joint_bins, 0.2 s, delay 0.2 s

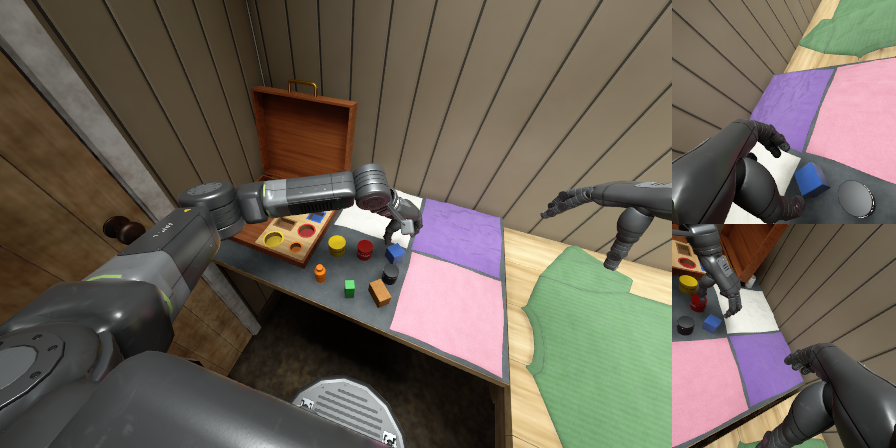R joints 68 70 -48 110 88 -75 3, 451 -300 1101, 0 0 -100, 82 57 0, 96, tips 15 -12 123, 21 106 124, 4 106 125, -13 107 122, -28 104 102. L joints 68 25 -77 95 56 -60 24, 498 -15 933, 0 -1 -100, -70 72 0, 58, tips 15 -10 125, 24 -83 126, 6 -83 125, -10 -41 66, -21 -39 59. Torso joints 341. Base. Head 18 48. Camera 73 22 1431, 62 21 -75, 31 -95 -1

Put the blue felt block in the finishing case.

128 128 128 128 128 128 128 255 128 128 128 128 128 128 128 128 128 128 128 128 128 128 128 127 128 127 127 127 129 128 153 128 128 128 128 128 128 128 128 128 128 128 128 128 128 128 129 128 128 128 128 128
